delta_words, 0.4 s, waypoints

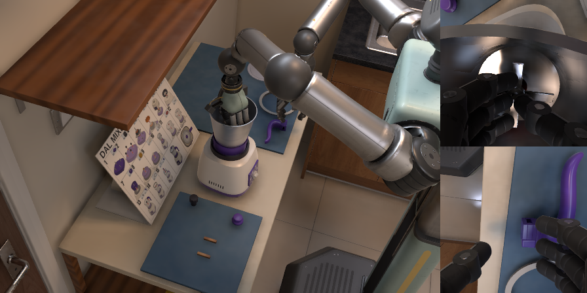R 311 1199 1255, 0 100 1, -99 0 13, 41, tips 0 -30 145, 23 29 147, 0 29 147, -23 29 146. L 85 1057 1046, 6 99 -8, -60 10 79, 0, tips 0 9 145, 23 -5 146, 0 -8 147, -23 -5 146. Base. Camera 1291, 3 74 67, 100 -5 0

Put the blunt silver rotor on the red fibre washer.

R open 1t500499500i500500500m500500500r500500500 L right 0 open 14t500507500i500491501m500494499r500491501 B500500500
